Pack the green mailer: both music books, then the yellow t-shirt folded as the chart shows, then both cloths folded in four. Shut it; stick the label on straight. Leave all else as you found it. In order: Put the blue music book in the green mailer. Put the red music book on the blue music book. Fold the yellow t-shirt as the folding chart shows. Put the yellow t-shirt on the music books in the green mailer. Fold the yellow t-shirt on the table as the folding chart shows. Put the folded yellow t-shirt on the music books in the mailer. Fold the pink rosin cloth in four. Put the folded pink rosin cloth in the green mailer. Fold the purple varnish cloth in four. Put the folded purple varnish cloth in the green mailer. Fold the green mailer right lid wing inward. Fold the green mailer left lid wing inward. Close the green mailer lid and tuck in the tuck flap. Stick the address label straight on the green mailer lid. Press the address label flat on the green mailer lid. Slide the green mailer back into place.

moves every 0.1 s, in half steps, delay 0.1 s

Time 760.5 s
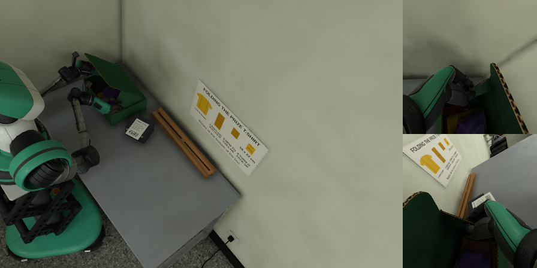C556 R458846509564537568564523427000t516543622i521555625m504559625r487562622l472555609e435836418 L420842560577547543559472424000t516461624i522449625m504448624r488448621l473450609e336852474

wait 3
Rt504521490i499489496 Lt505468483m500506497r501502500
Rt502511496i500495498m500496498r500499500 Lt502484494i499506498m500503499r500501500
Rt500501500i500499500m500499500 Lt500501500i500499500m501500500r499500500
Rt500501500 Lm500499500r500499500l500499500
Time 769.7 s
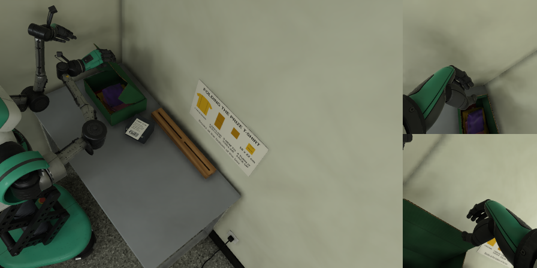C556 R445793526559566546552425541035t515523624i521572625m504573625r488573622l472575609e447788420 L401780547570562537563472427021t515471624i521436625m504435625r488435621l472432610e369823481

R514538511501500499500t501506499i500496499m500497499r500498500l500498500
R513538510503500497500t500501500i500499500m500499500
R511536508t500505499i500497500m500499500r500498500l500498500
R509530506t500499501i500501501m500501501
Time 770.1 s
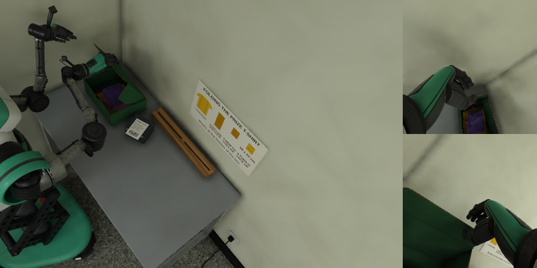C556 R447801528560565547551424540030t515526624i521570625m504571625r488571622l472573609e447792419 L401780547570562537563472427021t515471624i521436625m504435625r488435621l472432610e369823481

R506520503501500499500t500505500i500498500m500499500
R501510501t500498501i500500501
Ri500499500m500498500
hold
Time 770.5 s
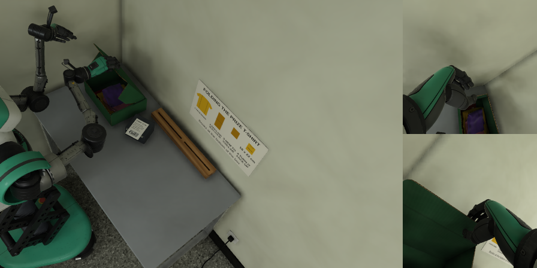C556 R448804529560564548550423540028t515526624i521569626m504570625r488570622l472572609e446793419 L401780547570562537563472427021t515471624i521436625m504435625r488435621l472432610e369823481

hold
Rt500505500i500494500m500495500r500495500l500495500 L500498500
Ri500495500m500495500
Rt500505500i500494500m500495500r500495500l500495500
Rt500505500i500494500m500495500r500495500l500495500
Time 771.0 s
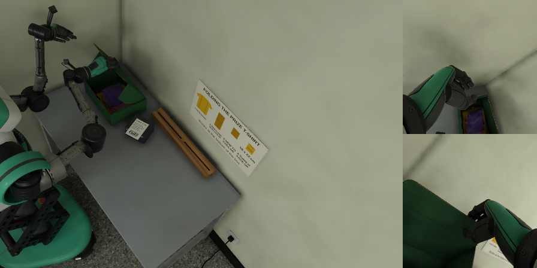C556 R448804529560564548550423540019t515530625i521564626m504565625r488565622l472567609e446793419 L401780547570562537563472427021t515471624i521436625m504435625r488435621l472432610e369823481

Ri500494500m500495500r500495500l500495500
Rt500505500i500494500m500495500r500495500l500495500
Rt500505500i500494500m500495500r500495500l500495500
Rt500505500i500494500m500495500r500495500l500495500
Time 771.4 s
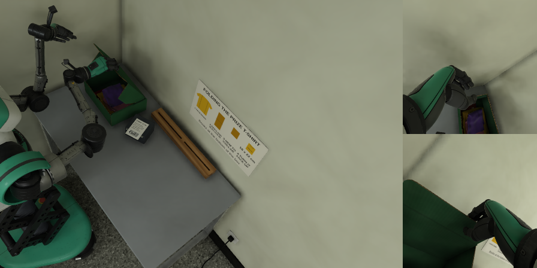C556 R448804529560564548550423540007t515535625i521556626m504559626r488559622l472561609e446793419 L401780547570562537563472427021t515471624i521436625m504435625r488435621l472432610e369823481

Rt500505500i500494500m500495500r500495500l500495500
Rt499505500m500494500r500495500l500495500
Rt500506498i500495498m500499499r500493500l501499500
Rt502520492i499488495m500497497r500493500l501499500
